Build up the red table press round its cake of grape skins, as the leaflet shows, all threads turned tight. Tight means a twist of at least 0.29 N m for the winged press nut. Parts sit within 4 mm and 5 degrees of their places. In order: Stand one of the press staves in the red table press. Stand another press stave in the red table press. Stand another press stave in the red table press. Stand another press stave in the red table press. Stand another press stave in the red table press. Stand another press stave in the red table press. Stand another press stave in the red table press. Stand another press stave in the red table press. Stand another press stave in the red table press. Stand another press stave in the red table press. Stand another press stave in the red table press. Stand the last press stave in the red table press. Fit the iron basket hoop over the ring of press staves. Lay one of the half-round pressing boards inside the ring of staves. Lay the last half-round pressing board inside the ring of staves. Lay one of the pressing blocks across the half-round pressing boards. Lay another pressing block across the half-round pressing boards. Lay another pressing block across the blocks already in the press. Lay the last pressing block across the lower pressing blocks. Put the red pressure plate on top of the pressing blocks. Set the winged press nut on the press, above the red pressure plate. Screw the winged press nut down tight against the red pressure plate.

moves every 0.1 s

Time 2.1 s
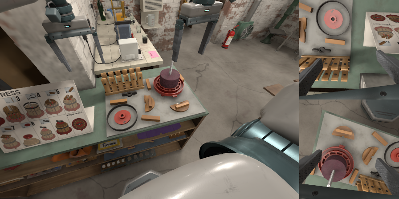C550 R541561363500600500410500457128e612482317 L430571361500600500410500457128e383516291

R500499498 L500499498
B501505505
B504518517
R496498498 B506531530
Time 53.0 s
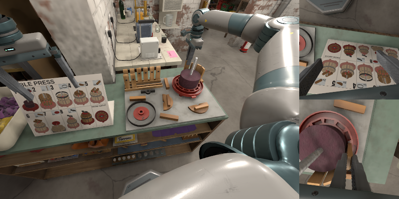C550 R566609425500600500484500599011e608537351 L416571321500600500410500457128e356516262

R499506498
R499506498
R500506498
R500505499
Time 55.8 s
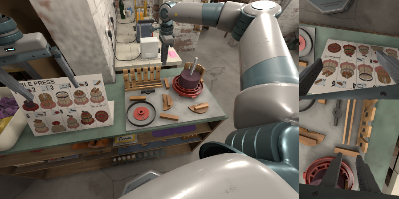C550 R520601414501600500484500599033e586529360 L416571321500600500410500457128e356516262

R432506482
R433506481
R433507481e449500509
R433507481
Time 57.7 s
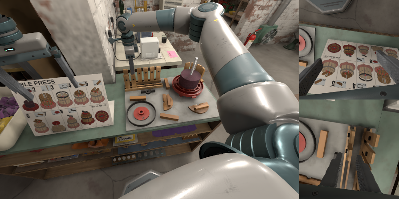C550 R473609402500600500484500599033e550531366 L416571320500600500410500457128e357516262

hold
R500504499
R500510499
R500519499
R500525499
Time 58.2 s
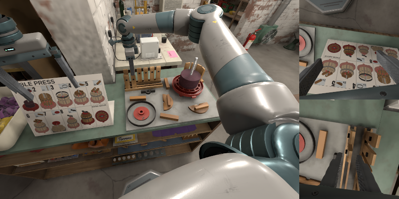C550 R473612402500600500484500599033e549533367 L416571320500600500410500457128e357516262

R500525499
R500520498
R500512499
hold
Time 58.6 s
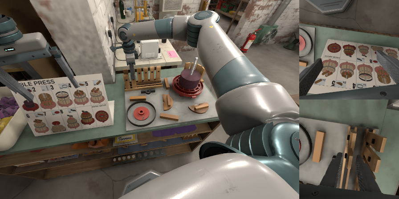C550 R472619402500600500484500599033e549537367 L416571320500600500410500457128e357516261

hold
R500499499500500501467
hold
R501499499
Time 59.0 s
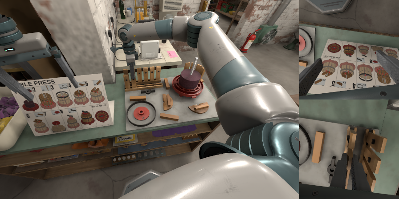C550 R472620402500600500484500599011e549537367 L416571320500600500410500457128e357516262

hold
hold
hold
R500493499
R500485499
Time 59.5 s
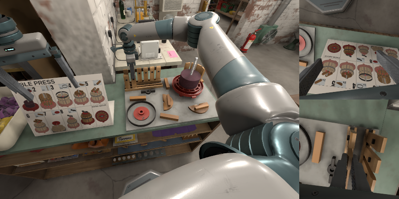C550 R473620402500600500484500599011e550537367 L416571320500600500410500457128e357516262

R500469499e498483497
R501455498
R504442498501499500500
R508436498500498499500
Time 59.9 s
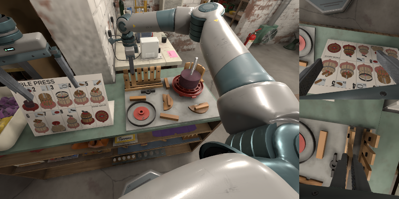C550 R473607402499600500484500599011e550530366 L416571320500600500410500457128e357516261

R515434499500496499500
R522435499500494500500
R532440498500492500500
R541445498500490500500
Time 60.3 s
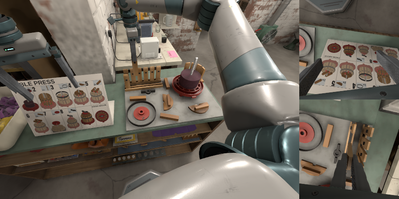C550 R479586402500600500477500597011e556520364 L416571320500600500410500457128e357516262

R550453498500488500500e537480491
R555460498500486500500
R560468497499485499500
R564474497499484499500
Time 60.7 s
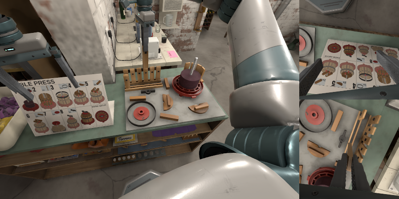C550 R496572402499600501463499593011e571514360 L416571321500600500410500457128e357516262

R565478497499483499500
R566480497500483500500
R566481497500483500500
R566481497500483499500e545502482
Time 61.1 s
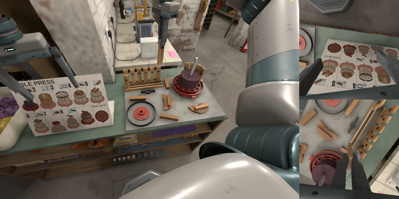C550 R518565401499600500445499584011e589515355 L416571321500600500410500457128e356516262

R566481497500483499500
R566481497500483499500
R566481497500483499500
R566481497500483499500e535501479
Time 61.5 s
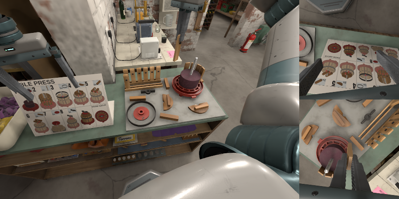C550 R541559401499600500430499571011e604517348 L416571321500600500410500457128e356516262

R566481497500483499500e533497477
R565482496500483499500e531494475
R566487496500483499500e530500477
R566494497500483499500e529508479
